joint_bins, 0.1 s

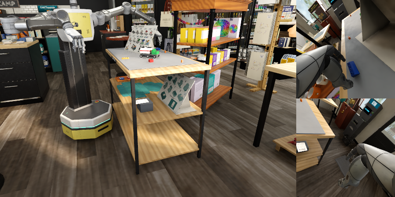R joints 43 77 -43 126 52 -72 61, 608 -341 991, 0 0 -100, 100 0 0, 49, tips 11 6 134, 16 96 135, 7 47 80, -11 43 71. L joints 61 109 -93 84 149 -36 -58, 445 732 921, 0 -1 -100, -97 26 0, 49, tips 11 -6 134, 16 -96 136, 7 -47 80, -11 -43 71. Torso joints 699. Base. Camera 1774 -1037 1167, -59 71 -38, 77 64 -2

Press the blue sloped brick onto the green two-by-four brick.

128 128 128 128 128 128 128 120 128 128 128 128 128 128 128 128 128 128 128 128 128 128 128 128 128 128 128 121 128 128 128 128 128 128 128 128 128 128 128 128 128 126 130 126
